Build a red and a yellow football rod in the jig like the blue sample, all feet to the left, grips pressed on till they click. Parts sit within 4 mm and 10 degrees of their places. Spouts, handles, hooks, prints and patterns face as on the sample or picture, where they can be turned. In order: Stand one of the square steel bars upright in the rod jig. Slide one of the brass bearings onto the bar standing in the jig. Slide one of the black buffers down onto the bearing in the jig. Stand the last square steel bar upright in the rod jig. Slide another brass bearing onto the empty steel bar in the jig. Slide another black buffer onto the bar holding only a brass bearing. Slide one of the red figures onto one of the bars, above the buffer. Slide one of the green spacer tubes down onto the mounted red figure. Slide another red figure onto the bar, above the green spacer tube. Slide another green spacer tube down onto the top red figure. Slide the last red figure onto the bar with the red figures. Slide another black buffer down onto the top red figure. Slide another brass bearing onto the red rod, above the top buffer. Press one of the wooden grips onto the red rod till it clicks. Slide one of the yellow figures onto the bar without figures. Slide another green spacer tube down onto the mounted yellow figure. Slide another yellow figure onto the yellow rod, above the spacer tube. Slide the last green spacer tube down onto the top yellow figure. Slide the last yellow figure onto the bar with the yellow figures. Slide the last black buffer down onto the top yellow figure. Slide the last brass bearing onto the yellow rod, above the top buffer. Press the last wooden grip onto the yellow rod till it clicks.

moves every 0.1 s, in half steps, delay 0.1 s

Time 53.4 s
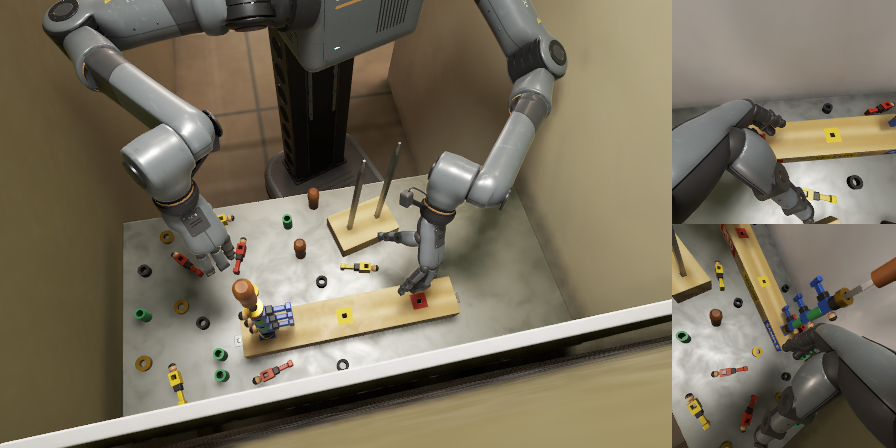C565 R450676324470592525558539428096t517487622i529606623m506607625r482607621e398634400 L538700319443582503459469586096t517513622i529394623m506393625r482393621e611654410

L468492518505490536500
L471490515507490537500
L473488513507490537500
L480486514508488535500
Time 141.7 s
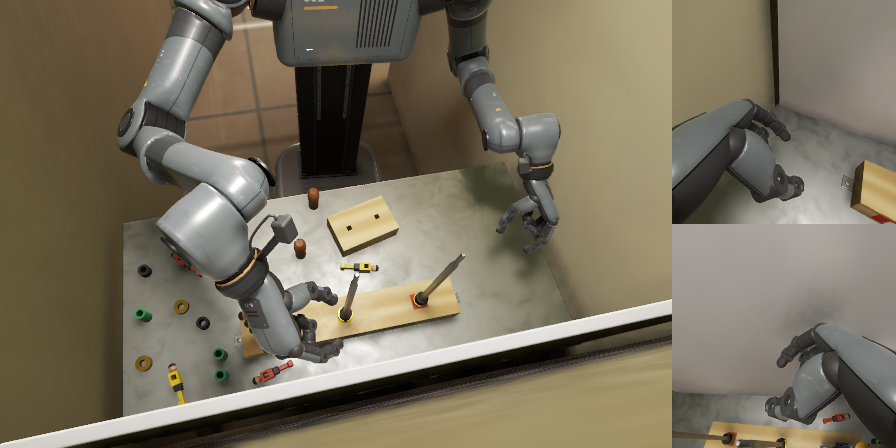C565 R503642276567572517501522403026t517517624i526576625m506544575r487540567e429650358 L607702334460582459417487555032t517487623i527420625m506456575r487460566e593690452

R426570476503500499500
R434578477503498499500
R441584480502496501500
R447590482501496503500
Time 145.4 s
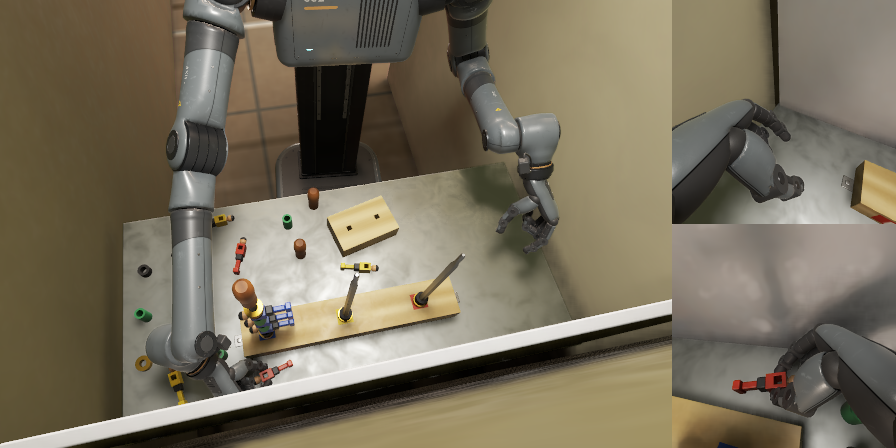C565 R473732265562573528512527404005t516530623i525560624m506544572r487540564e445660358 L607702334461582459417487555032t517487623i527420625m506456575r487460566e593690452

R499464502m500500497r500500497
R497446501i499485495m500500497r500500497e453512527
R497430501497502501500m500500497r500500497e447508527
R497414503e448502525
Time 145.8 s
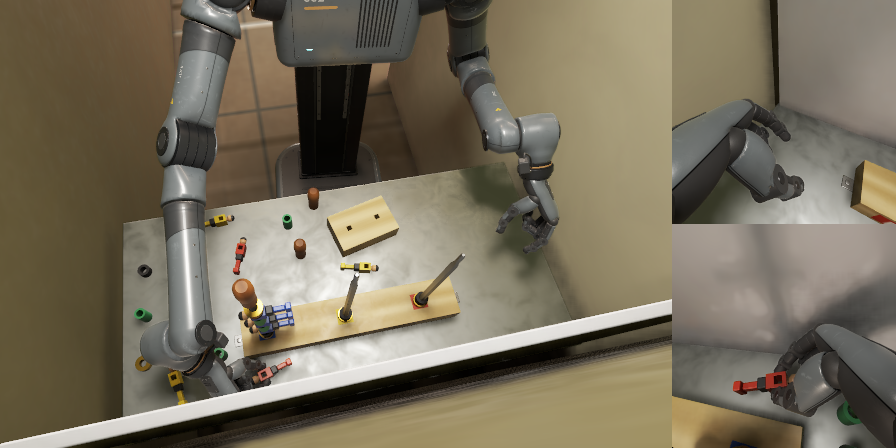C565 R472725265562573528512527404005t516531623i525560625m506544569r487540561e438663362 L607702334460582459417487555032t517487623i527420625m506456575r487460566e593690452

R496402505497500501500i499485494m500500497r500501497
R498396506
R502396505498500499500
R504396506498500499500m500501498r500501499
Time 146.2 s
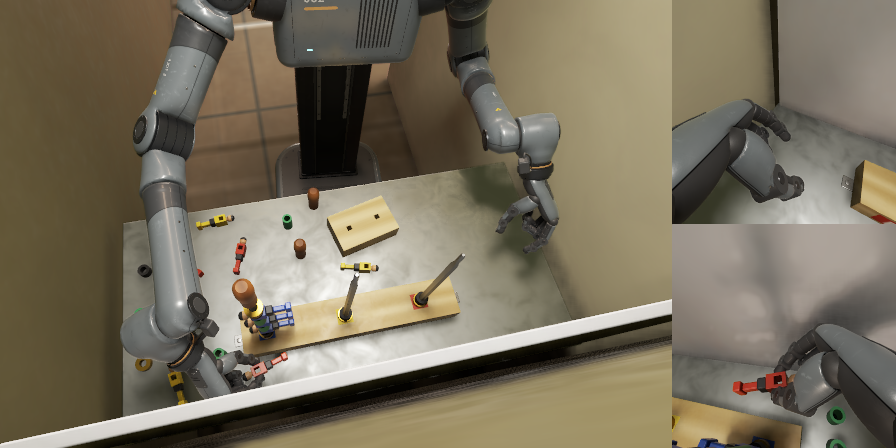C565 R472704266561575526511525404005t516531623i525560625m506544565r487541557e428662366 L607702334460582459417487555032t517487623i527420625m506456575r487460566e593690452

R508396507
R514396508498500499500
R519398507
R528400506
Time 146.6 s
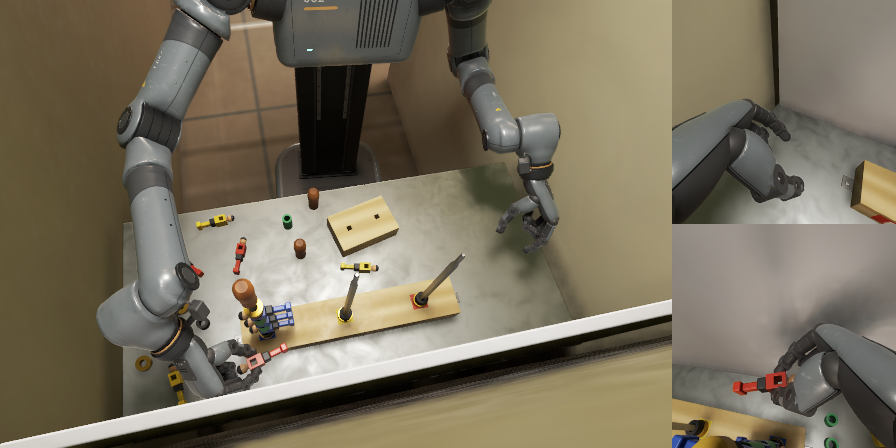C565 R473682268561575525510523403005t516531623i525560625m506545564r487542557e423658367 L607702334461582459417487555032t517487623i527420625m506456575r487460566e593690452

R536404507499500497500
R548410510498500495500
R558418511e509476482
R572428514500500496500e514478480
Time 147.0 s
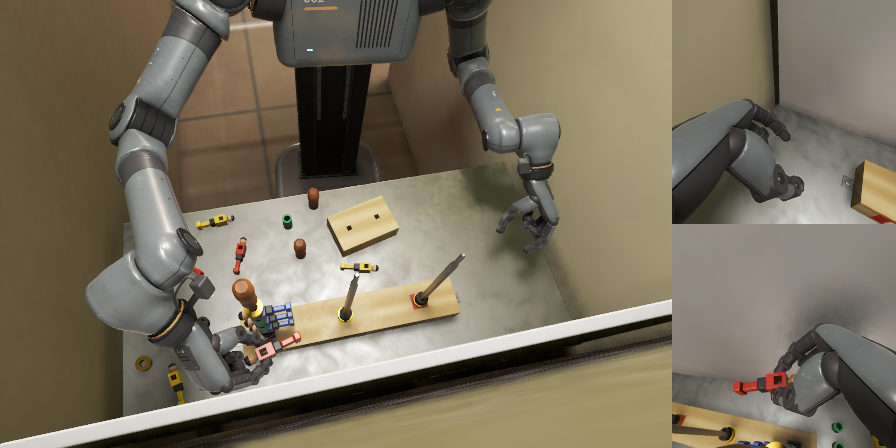C565 R481661269562575524510522403005t516531623i525560625m506545563r486542557e423653363 L607702334461582459417487555032t517487623i527420625m506456575r487460566e593690452

R580438513500500494500t505515495r500501500
R588452516498500493500
R592460518498502493500
R595470521498502493500
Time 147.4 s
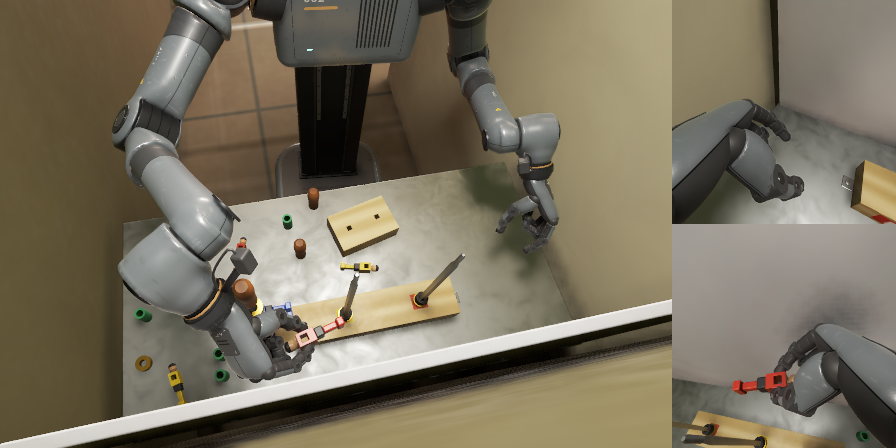C565 R498648273565572523511521403005t517531623i525560625m506545563r486543556e427650359 L607702334461582459417487555032t517487623i527420625m506456575r487460566e593690452

R596476524498504493500
R598482529498504493500
R597488532500504496500
R593494542499506497500
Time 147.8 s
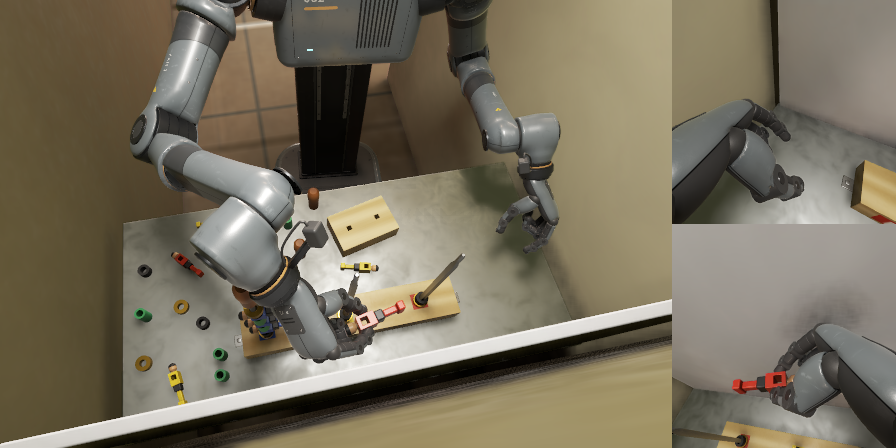C565 R518642278569569521510520402005t517531623i525560625m506545563r486543557e435651356 L607702334461582459417487555032t517487623i527420625m506456575r487460566e593690452

R589496553496508500500
R580498567494508504500
R569500573493510506500
R557506564493512508500
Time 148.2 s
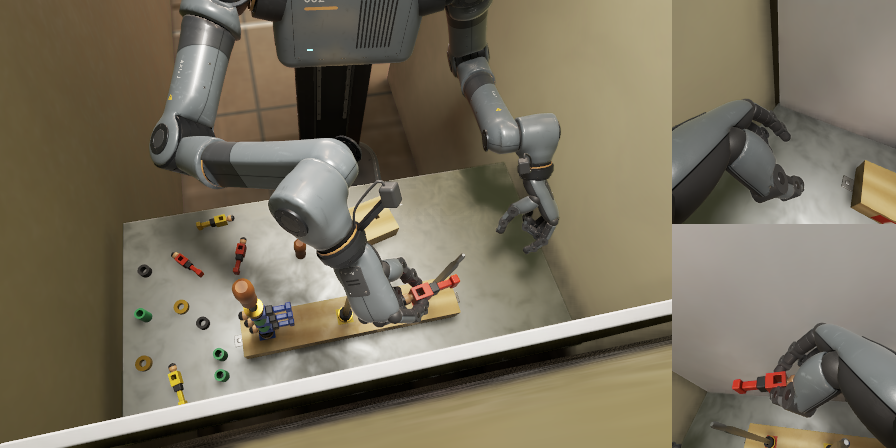C565 R537641289569570516504518402005t517531623i525560625m506545563r486543557e442653355 L607702334461582459417487555032t517487623i527420625m506456575r487460566e593690452

R544506547495510507500
R526504527
R507502509499500502500
hold
